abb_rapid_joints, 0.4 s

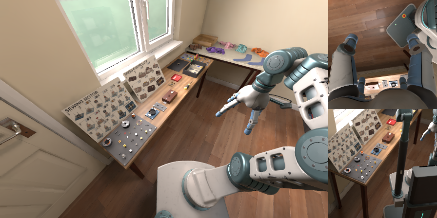R joints 78 -58 -15 105 -38 90 -72, 331 -199 1078, 0 0 -100, 0 100 0, 160, tips 0 -93 158, 93 0 158, 0 93 158, -93 0 158. Torso joints 529. Base. Head -1 50. Camera 16 162 1497, 64 -1 -77, -1 -100 0
MoveAbsJ [78.1,-58.3,-15.4,105.4,-37.9,90.0,-71.8], vmax, fine, tool0;
g_MoveTo 160.4;
Set_thumb [0.0,-93.3,157.6];
Set_index [93.1,0.0,157.6];
Set_middle [0.0,93.1,157.6];
Set_ring [-93.1,0.0,157.6];
Set_torso [529.0];
Set_base [0.0,0.0,0.0];
Set_head [-0.7,50.1];

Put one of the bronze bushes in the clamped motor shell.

Set_base [12.2,1.3,12.3];
